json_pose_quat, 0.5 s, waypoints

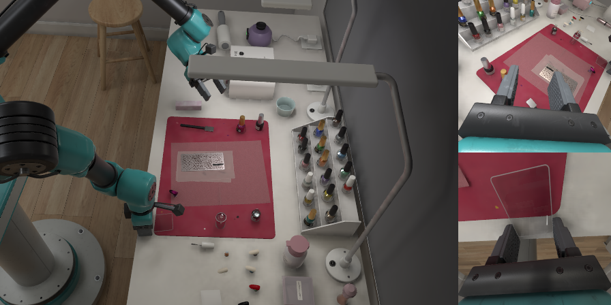R 533 -74 13, 0 0 -100, 17 -99 0, 53. L 695 314 172, 60 -71 -37, -77 -64 0, 48. Camera 742 -639 1136, 1 60 -80, 100 6 6
{"right": {"position": [0.533, -0.074, 0.013], "rotation": [0.001, 0.996, 0.084, 0.000], "gripper": 0.053}, "left": {"position": [0.695, 0.314, 0.172], "rotation": [0.236, 0.750, -0.352, 0.508], "gripper": 0.048}}

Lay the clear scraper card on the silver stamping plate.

{"right": {"position": [0.515, -0.010, 0.051], "rotation": [0.004, 0.996, 0.084, -0.007], "gripper": 0.048}}
